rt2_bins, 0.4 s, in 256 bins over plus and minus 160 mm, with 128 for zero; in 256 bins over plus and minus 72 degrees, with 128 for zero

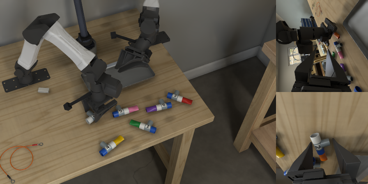R 359 -116 816, 2 2 -100, -97 -25 -2, 64. L 293 35 965, 51 -75 -43, -12 43 -90, 34. Camera 1245 -395 2139, -54 30 -78, 44 90 4

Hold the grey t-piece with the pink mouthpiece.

0 138 148 163 129 127 121 36 128 128 128 128 128 128 140
